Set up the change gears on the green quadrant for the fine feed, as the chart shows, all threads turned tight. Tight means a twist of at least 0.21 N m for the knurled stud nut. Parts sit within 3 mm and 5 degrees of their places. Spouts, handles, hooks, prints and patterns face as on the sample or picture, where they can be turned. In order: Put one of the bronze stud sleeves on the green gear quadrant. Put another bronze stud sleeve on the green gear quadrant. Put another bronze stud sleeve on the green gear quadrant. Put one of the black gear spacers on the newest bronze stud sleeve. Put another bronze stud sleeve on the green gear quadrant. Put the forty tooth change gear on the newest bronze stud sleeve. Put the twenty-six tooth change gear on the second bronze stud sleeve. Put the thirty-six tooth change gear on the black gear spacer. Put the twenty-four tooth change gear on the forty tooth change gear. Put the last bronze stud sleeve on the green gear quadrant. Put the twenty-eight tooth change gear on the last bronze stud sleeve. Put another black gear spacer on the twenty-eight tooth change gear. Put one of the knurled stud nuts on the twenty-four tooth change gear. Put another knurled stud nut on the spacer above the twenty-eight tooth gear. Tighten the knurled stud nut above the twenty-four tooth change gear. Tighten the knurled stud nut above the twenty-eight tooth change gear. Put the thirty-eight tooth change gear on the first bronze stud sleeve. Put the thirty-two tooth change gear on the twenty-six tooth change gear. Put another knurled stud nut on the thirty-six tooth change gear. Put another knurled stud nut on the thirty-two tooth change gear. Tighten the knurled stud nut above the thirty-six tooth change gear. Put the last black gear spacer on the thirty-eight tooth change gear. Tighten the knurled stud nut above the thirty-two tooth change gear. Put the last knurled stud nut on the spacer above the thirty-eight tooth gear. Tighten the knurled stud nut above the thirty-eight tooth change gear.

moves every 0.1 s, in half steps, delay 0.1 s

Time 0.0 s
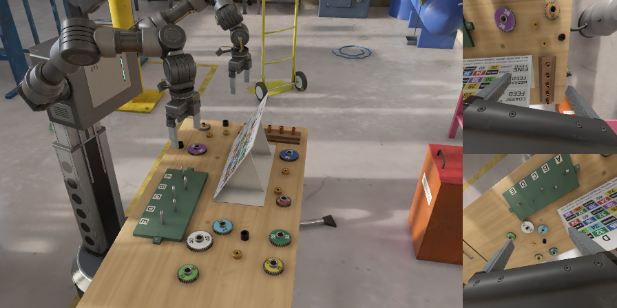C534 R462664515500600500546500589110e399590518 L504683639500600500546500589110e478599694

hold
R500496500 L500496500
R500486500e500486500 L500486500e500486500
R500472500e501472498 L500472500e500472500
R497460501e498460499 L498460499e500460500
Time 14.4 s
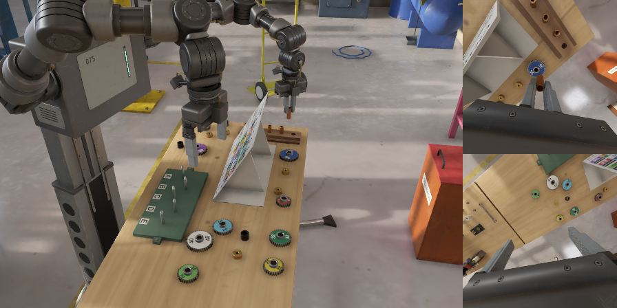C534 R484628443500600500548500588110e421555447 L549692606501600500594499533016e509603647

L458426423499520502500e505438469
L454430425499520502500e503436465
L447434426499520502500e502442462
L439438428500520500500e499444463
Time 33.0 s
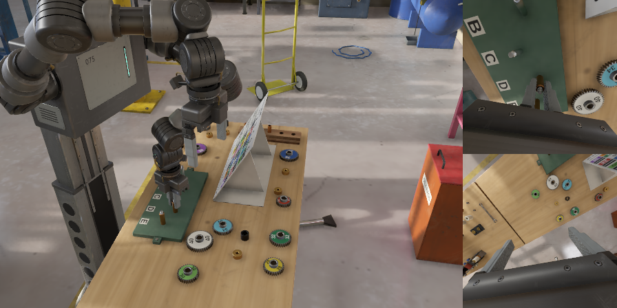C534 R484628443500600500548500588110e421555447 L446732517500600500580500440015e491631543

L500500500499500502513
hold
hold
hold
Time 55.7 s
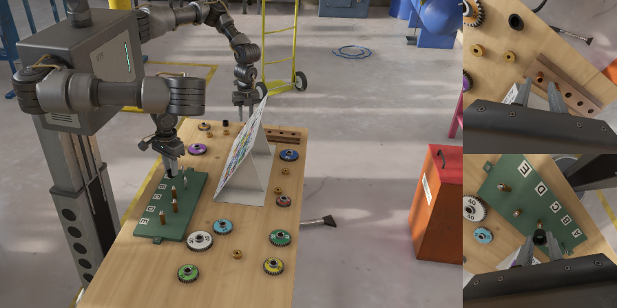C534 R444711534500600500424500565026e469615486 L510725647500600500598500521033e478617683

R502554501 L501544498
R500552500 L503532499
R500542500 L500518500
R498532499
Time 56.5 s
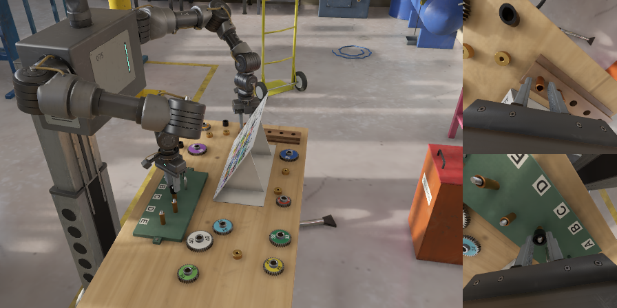C534 R444730534500600500424500565026e466632485 L510734646500600500598500521033e481622680

R500528500
R500516500
Re497512494
hold
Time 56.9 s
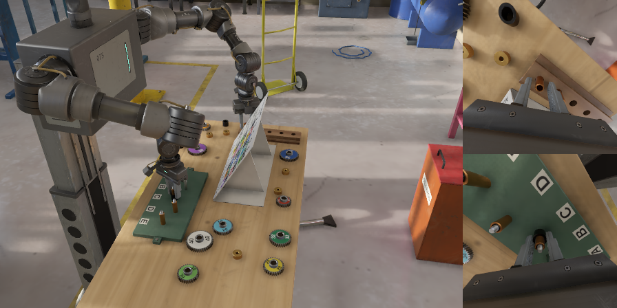C534 R444736534500600500424500565026e465637485 L510734646500600500598500521033e481622680

hold
hold
R498502499500500500513 L500500500500500500467
hold
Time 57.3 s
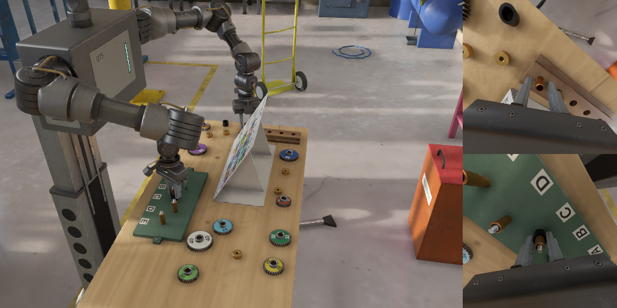C534 R444736534500600500424500565026e465638484 L510734646500600500598500521033e481622680

hold
hold
hold
hold
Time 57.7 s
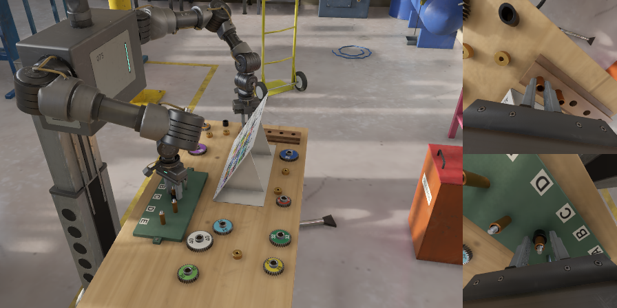C534 R444736534500600500424500565039e465639484 L510734646500600500598500521016e481622680

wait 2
R500470500500500500504 L499470497
R501440498 L497440494
R501432494 L486422479
R506444485 L472420463
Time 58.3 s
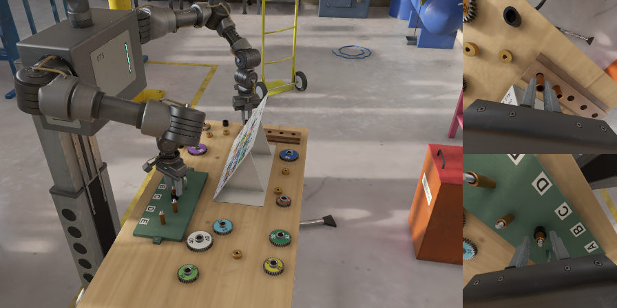C534 R444730534500600500424500565043e466634484 L510728646500600500598500521015e479619682

R517460459 L462424443
R532474431500498500500 L455436428
R544488410e486466399 L450450416
R548498403 L448460411501502503500
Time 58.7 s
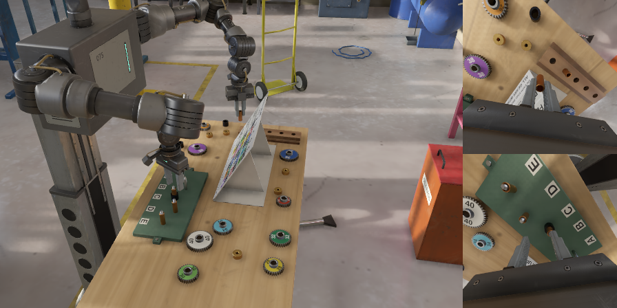C534 R448720526501600500424501565043e466625474 L502712635501600500598499521015e479614683

R549512401500498500500 L446470410
R547524405 L445478409
R547532409 L445490409e561496412
R545532413500498500500 L447500408e562502402
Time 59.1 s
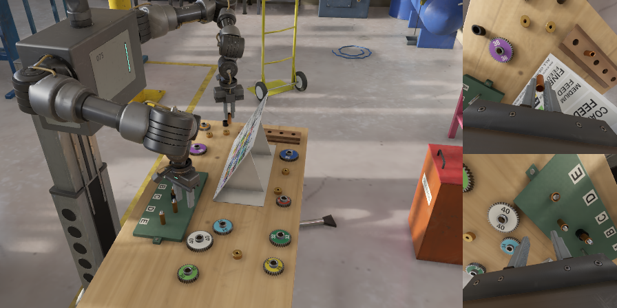C534 R460724503500600500423500564043e458623448 L489705613500600500598500520015e493612665

R539530423 L450506407500502500500e559508386
R532528436 L447510404e555514373
R524524456 L447510404e547496357
R515520472 L448508406e534494352
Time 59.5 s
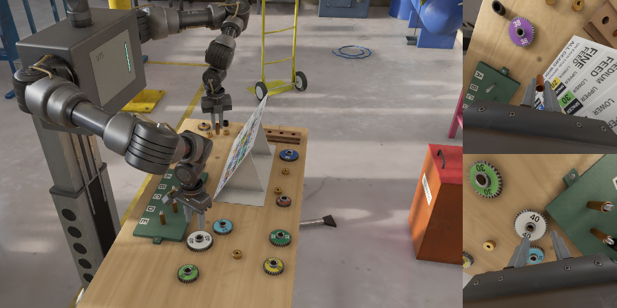C534 R467729488500600500422500563043e453624440 L480706595500600501598500519015e502613645

R507514488 L450504407e519502358
R499512497 L449502409e508506363
L449498405497502501500e495500366
L447500408
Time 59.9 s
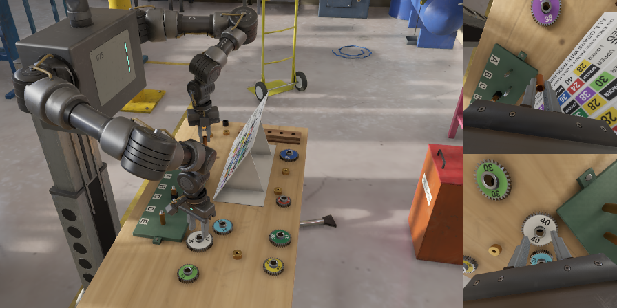C534 R469733485500600500422500563043e452626439 L469707575500600501598500519015e507613613

L452498413e478488379
L456502422500500500500e472482387
L463502434e472490412
R500500500 L469502444e477500433
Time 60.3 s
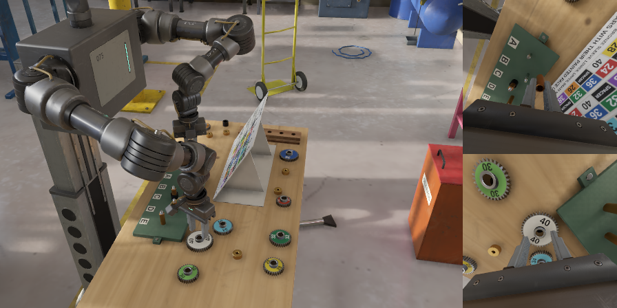C534 R469733485500600500422500563043e452627439 L458708556500600500598500518015e503611587

L479506464
L485508476
L493508487
L500508496
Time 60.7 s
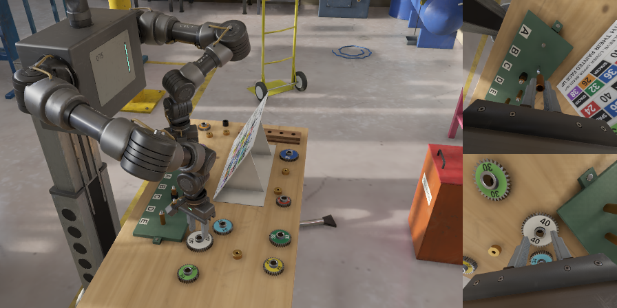C534 R469733484500600500422500563043e452627439 L453709547500600500598500518015e498612576

hold
L499502502
hold
hold
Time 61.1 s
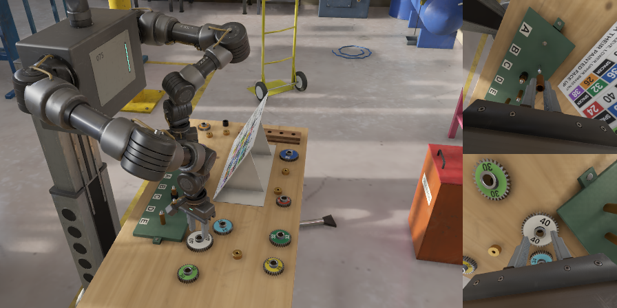C534 R469733485500600500422500563043e452627439 L453710546500600500598500518015e498613576

hold
R500516500 L499524502
R500532500 L497546501
R500534500 L498546499
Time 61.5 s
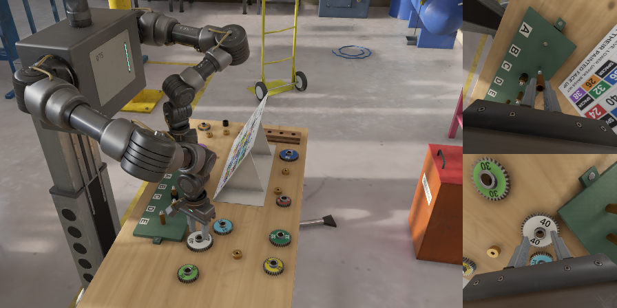C534 R469736484500600500422500563043e452627439 L452714547500600500598500518015e498615576

R502524501 L500534500
R499514502 L500532500
L499534502
L499536502
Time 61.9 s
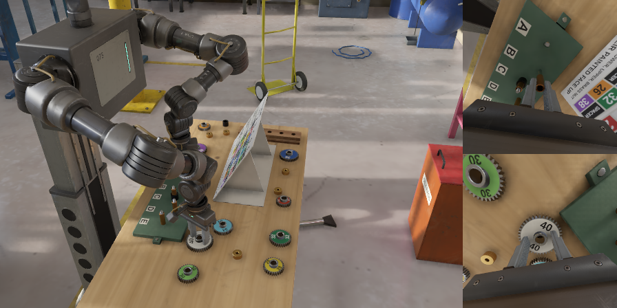C534 R469740485500600500422500563043e451632440 L453723546500600500598500518016e497625576

L499536502
L499536502e496524500
L499534502
L499524502
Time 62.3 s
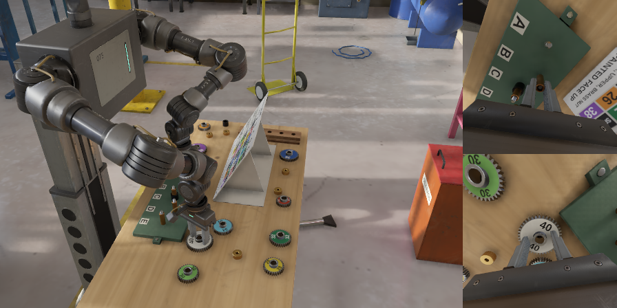C534 R469740485500600500422500563043e451632440 L453730546500600500598500518015e497630576

L499514502
hold
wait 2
R500500500500500500460 L499500502500500500513
R500500500500500500460
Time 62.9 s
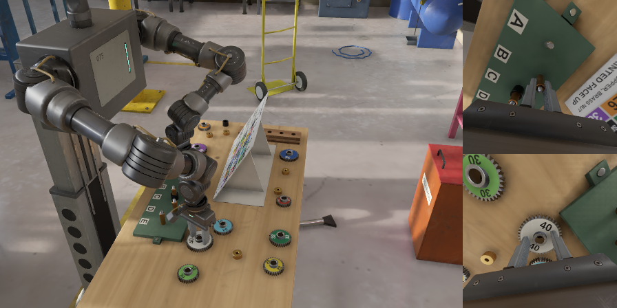C534 R469740485500600500422500563043e451632440 L453733546500600500598500518015e496633577

R500500500500500500460
R499498502500500500470
hold
R500498500
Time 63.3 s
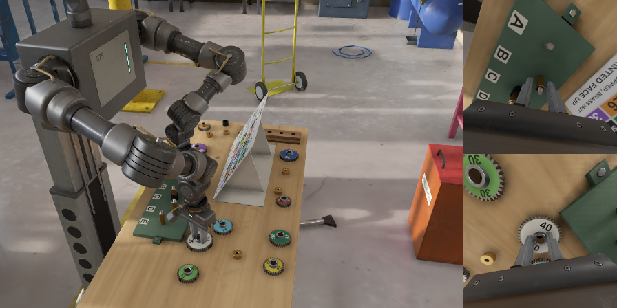C534 R469740485500600500422500563026e451632440 L453733547500600500598500518028e496633577

hold
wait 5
R498476512e509476505 L500472500500500500515
R494454528 L499444502
R489442553 L501436512
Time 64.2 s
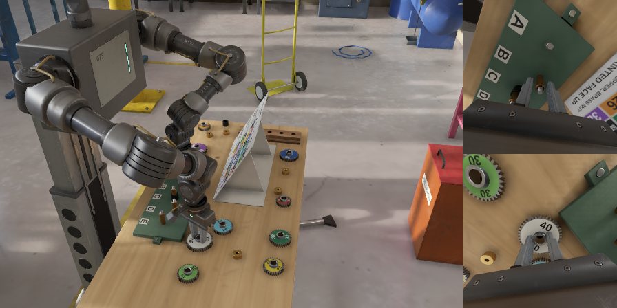C534 R469739485500600500422500563026e452631441 L453731546500600500598500518028e496631577

R480438575 L501448528
R479436591 L505464557500498500500
R478442595 L508480586
R478444595e537470579 L511498601500496500500
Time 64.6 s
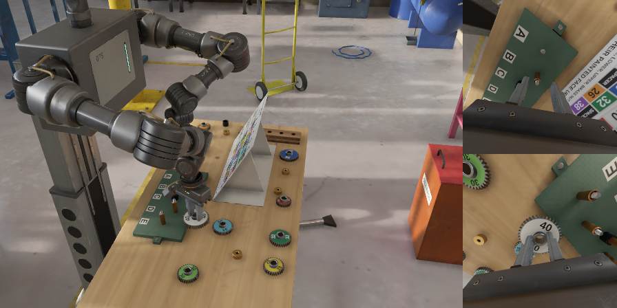C534 R465726500500600500422500563026e458624449 L453719552500600500598500519043e500622580

R475446593e534468584 L512510604500496500500
R471458596e530480589 L510516608500496500500
R469474599500502500500e525496597 L509520607502496501500
R470486598e519500599 L508524604502494501500
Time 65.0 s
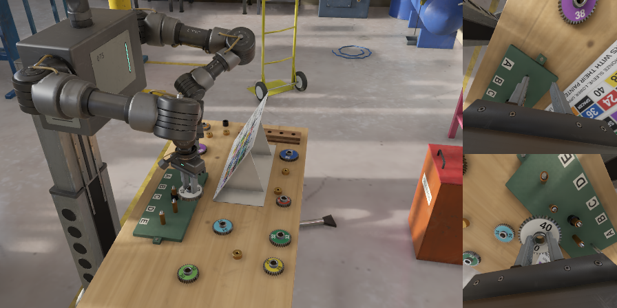C534 R460716520500600500422500563026e465619467 L456720575500600499598500521043e505625600

R473494592e513504593 L508526604500494500500e493538648
R479498577e508508579 L509526607500494500500e475538668
R484500564e502508564 L508522608e460524676
R487504545e500508546 L507516606501496498500e438518683
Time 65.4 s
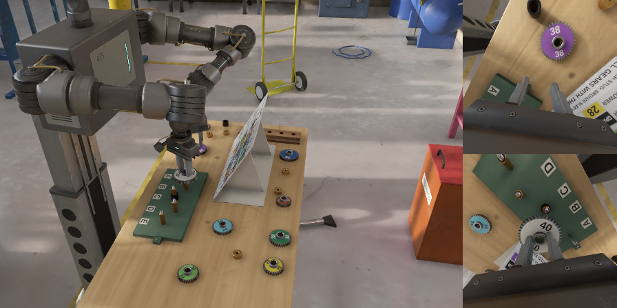C534 R455715540500600500423500564026e468620487 L458726598499600500597501525043e503632632

R489506528e499510531 L505512605501494498500e415510688
R495506513e500508513 L506508608501494498500e399488675
R498506504e500506504 L508506608500494500500e389468656
Re500502500 L509506607500496500500e385460634
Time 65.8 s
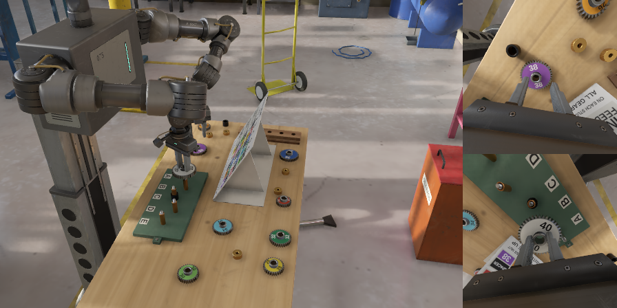C534 R453717547500600500423500564026e468623494 L459729624500600500596500530043e480631679

R499500497 L507506606500496500500e386454611
L506504603500496500500e389456588
L506504599500496500500
L506504585
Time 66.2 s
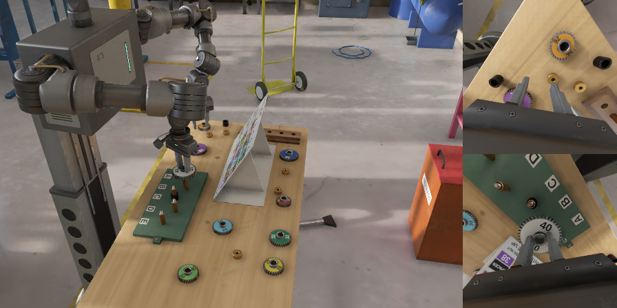C534 R453717547500600500423500564026e468623494 L461730644499600500595501532043e461624696

L506506569501498498500
L505508550
L502508535
L502508517
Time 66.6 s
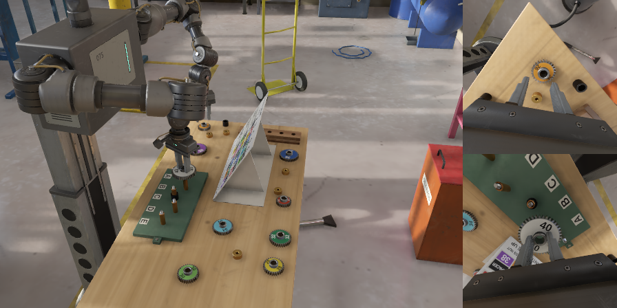C534 R453717547500600500423500564026e468623494 L462732660500600500594500534043e448619703

L500510504
hold
hold
hold
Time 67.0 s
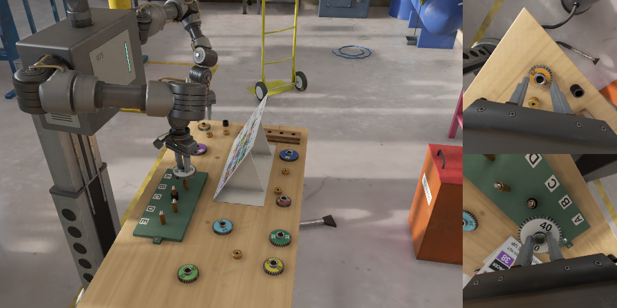C534 R453717547500600500423500564026e468623494 L462733662500600500594500534043e447619703

hold
hold
R498498499
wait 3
R499516502 L501516498
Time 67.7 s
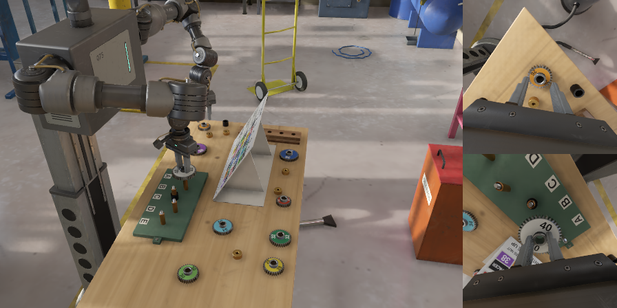C534 R453718547500600500423500564026e468623494 L462733662500600500594500534043e447619703

R499534502 L501532498
R500534500 L501534498
R500524500 L500526500
R500518500 L498514499
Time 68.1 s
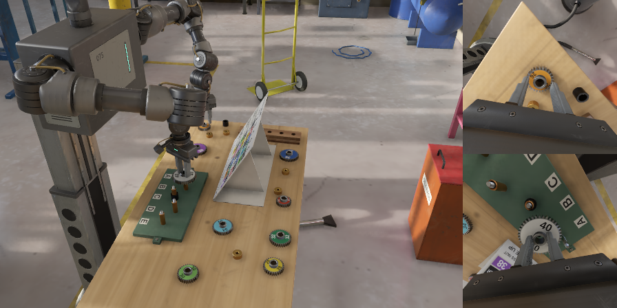C534 R453723547500600500423500564026e467628495 L463739662500600500594500534043e451621702

R498512499
R498504499
hold
hold
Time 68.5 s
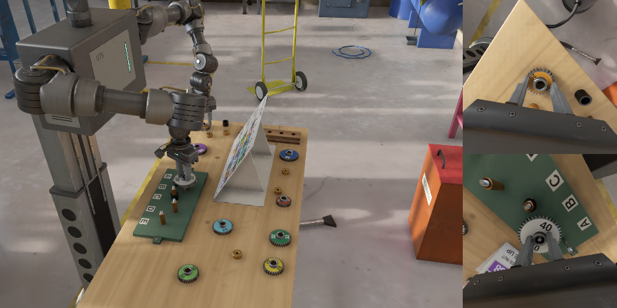C534 R453727547500600500423500564026e467630495 L462740662500600500594500534043e452622701

hold
R500526500
R500550500
R498542499e488548493
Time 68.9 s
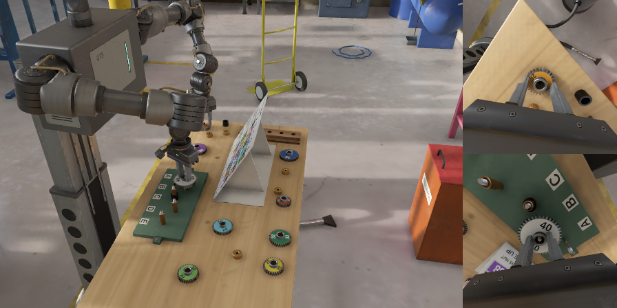C534 R453729547500600500423500564026e466632495 L462740662500600500594500534043e452622701

R498522499e491536488 L500500500
hold
R500500500
hold
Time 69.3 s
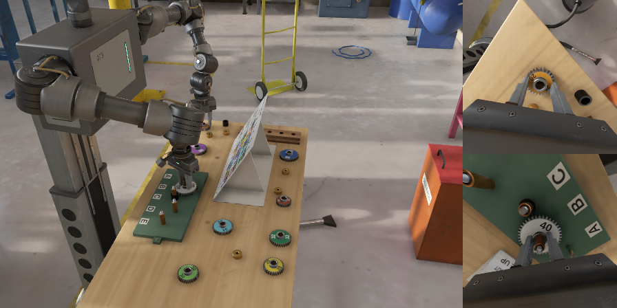C534 R453736547500600500423500564026e464640494 L462740662500600500594500534043e452622701

hold
R500500500500500500513 L500500500500500500460
L500500500500500500460
L500500500500500500460
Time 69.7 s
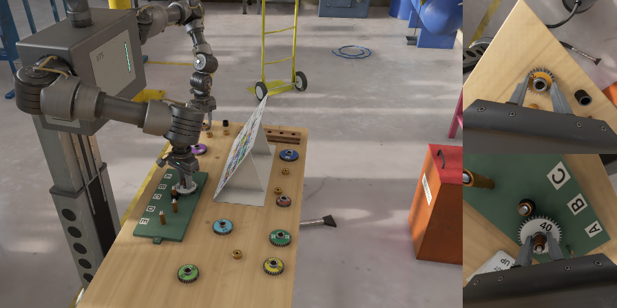C534 R453736547500600500423500564030e464640494 L462740662500600500594500534040e452622701

L500500500500500500468
hold
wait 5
R500472500 L499478490500502500500
R500446500 L496458478500506500500
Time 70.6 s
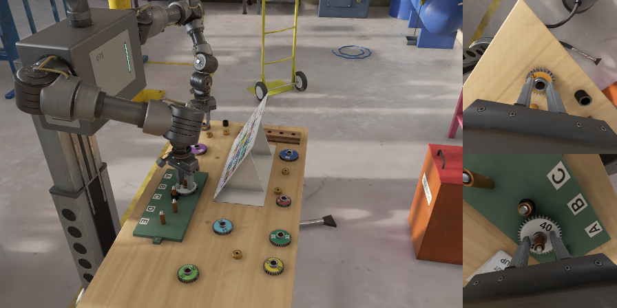C534 R453736547500600500423500564039e464640494 L462740662500600500594500534027e452622701

R500438496 L493456449500514500500
R504444488 L492464418500520500500
R522456471 L490476400500524500500
R543472450 L492484392500526500500
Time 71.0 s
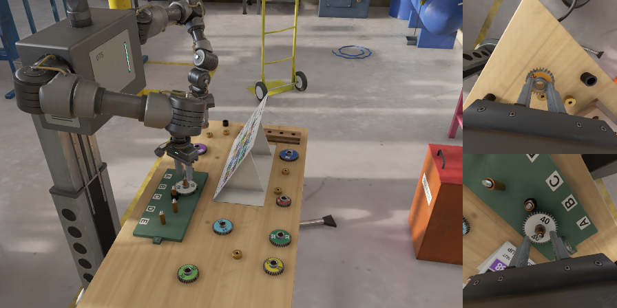C534 R453724546501600500423500564039e467632492 L461732652500600500597500525027e455623700

R556480435e503466431 L490490388500530500500e612544410
R561484424e498466424 L490492388500532500500e620544387
R564486419e494472422 L486494390500534500500e616544365
R564488419e490476426 L485494392502534501500
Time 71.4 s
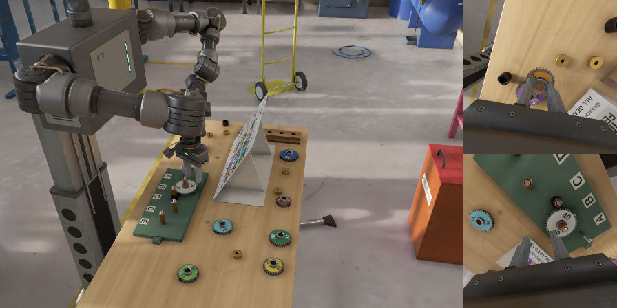C534 R464719534500600500423500564039e467625479 L459730628501600500600499503027e477632681

R563484420e488476434 L488492391500536500500
R562482422e487472441 L487490393500536500500
R564478423 L486484390500538500500
R563478425 L487474393500538500500e545482320
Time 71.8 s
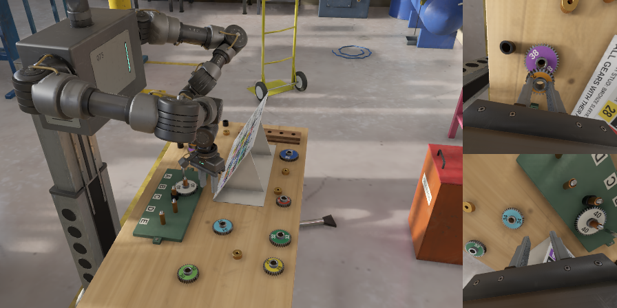C534 R478716516500600500423500564039e465619464 L457729605500600500597499477027e498639646

R561478428 L489460399500538500500e531452328
R555482432 L488450405500538500500e517438346
R545488447 L487452402499538502500e501424355
R531498464 L487464402499538502500e488432373
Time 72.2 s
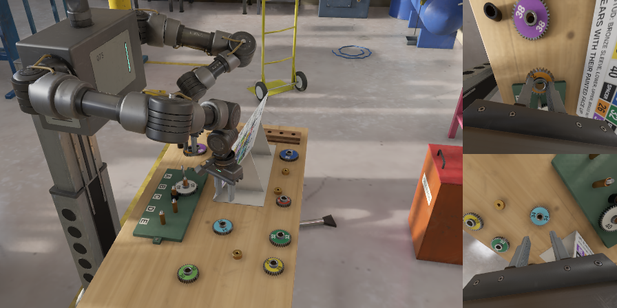C534 R492711500500600500423500564039e462614455 L454721583501600500587499450027e505631608

R517500482 L488474396500538500500
R505500496 L488482396500536500500
L487486393500534500500
L487490393497534501500
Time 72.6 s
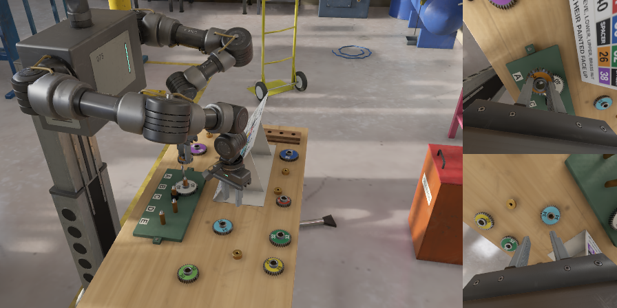C534 R496711495500600500423500564039e461613454 L452715561500600500569500428027e501620584

L488492391497532501500
L488496391498530499500
L489498399500526500500e458490430
L489500410500522500500
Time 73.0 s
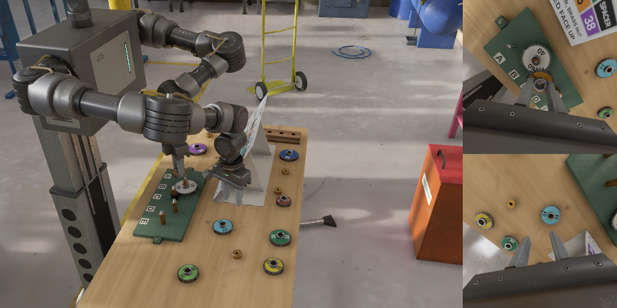C534 R496711496500600500423500564039e461613454 L449714537500600500550500413027e494619568

L493504424498516499500
L494506440498512499500e472516464
L495508459498510499500
L497512476
